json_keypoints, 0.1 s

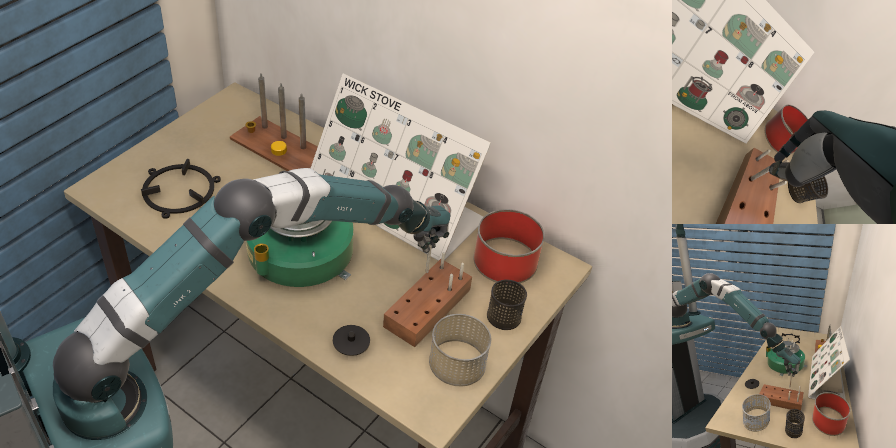R 795 94 150, 7 1 -100, 99 11 7, 0, tips 15 36 124, 16 54 126, 7 43 67. Base. Camera -6 -870 1427, 36 61 -70, 86 -51 0
{"arm": {"points": [787.2, 93.6, 269.9, 785.1, 93.4, 149.5, 804.9, 95.5, 150.8], "thumb": [15.2, 36.3, 124.1], "index": [16.4, 53.7, 125.7], "middle": [6.7, 43.4, 67.4]}, "base": [0.0, 0.0, 0.000]}

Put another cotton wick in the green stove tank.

{"arm": {"points": [753.7, 119.1, 295.7, 751.6, 118.8, 175.3, 771.3, 121.8, 176.7], "thumb": [16.2, 41.5, 123.4], "index": [17.2, 49.0, 124.1], "middle": [6.7, 43.4, 67.0]}}
